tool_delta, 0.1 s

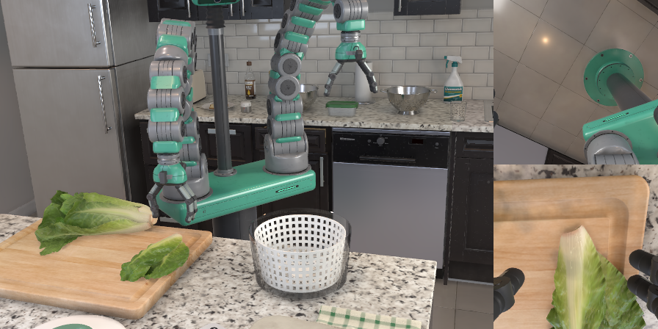R -237 623 1520, -2 100 -5, 94 0 -33, 87, tips 0 -52 145, 12 52 147, -12 51 147. L 303 363 1832, 0 100 0, -99 0 -13, 126, tips 0 75 145, 12 -74 147, -12 -74 147. Camera 726, -2 31 95, 100 5 0

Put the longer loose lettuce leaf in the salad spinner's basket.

R490500515499502500477t500514500i500489500m500488500 L500500500
